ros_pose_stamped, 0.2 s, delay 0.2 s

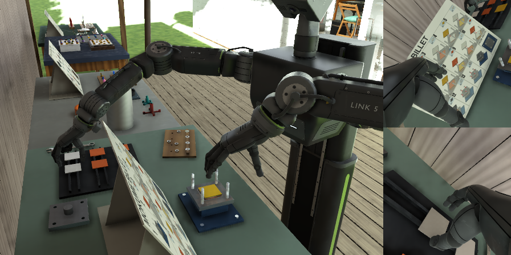R 661 -367 50, 0 0 -100, 97 -23 0, 56, tips 13 5 104, 20 74 106, 6 73 105, -9 33 56, -18 33 50. L 458 200 243, 0 0 -100, -77 64 0, 81, tips 13 10 103, 18 -89 104, 3 -90 105, -11 -90 102, -24 -88 86. Base. Camera 854 658 619, -49 -76 -42, -84 54 0
right_pose: {position: {x: 0.6613, y: -0.3667, z: 0.0496}, orientation: {x: -0.783, y: -0.622, z: 0.000, w: 0.001}}
right_gripper: {position: 0.0563}
right_thumb: {thumb_x: 0.0126, thumb_y: 0.0047, thumb_z: 0.1043}
right_index: {index_x: 0.0204, index_y: 0.0739, index_z: 0.1056}
right_middle: {middle_x: 0.0055, middle_y: 0.0733, middle_z: 0.1051}
right_ring: {ring_x: -0.0086, ring_y: 0.0335, ring_z: 0.0555}
right_little: {little_x: -0.0182, little_y: 0.0327, little_z: 0.0496}
left_pose: {position: {x: 0.4580, y: 0.1998, z: 0.2431}, orientation: {x: -0.424, y: 0.905, z: -0.001, w: 0.000}}
left_gripper: {position: 0.0806}
left_thumb: {thumb_x: 0.0126, thumb_y: 0.0103, thumb_z: 0.1033}
left_index: {index_x: 0.0177, index_y: -0.0891, index_z: 0.1042}
left_middle: {middle_x: 0.0034, middle_y: -0.0895, middle_z: 0.1052}
left_ring: {ring_x: -0.0105, ring_y: -0.0901, ring_z: 0.1021}
left_little: {little_x: -0.0237, little_y: -0.0879, little_z: 0.0857}
base: {forward: 0.0000, left: 0.0000, turn_left: 0.000}

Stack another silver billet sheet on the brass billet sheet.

right_pose: {position: {x: 0.6592, y: -0.3677, z: 0.0305}, orientation: {x: -0.786, y: -0.618, z: 0.000, w: 0.002}}
right_gripper: {position: 0.0566}
right_thumb: {thumb_x: 0.0127, thumb_y: 0.0052, thumb_z: 0.1043}
right_index: {index_x: 0.0204, index_y: 0.0740, index_z: 0.1056}
right_middle: {middle_x: 0.0055, middle_y: 0.0732, middle_z: 0.1051}
right_little: {little_x: -0.0179, little_y: 0.0326, little_z: 0.0496}
left_pose: {position: {x: 0.4581, y: 0.1998, z: 0.2431}, orientation: {x: -0.424, y: 0.905, z: -0.001, w: 0.000}}
base: {forward: 0.0000, left: 0.0001, turn_left: 0.000}
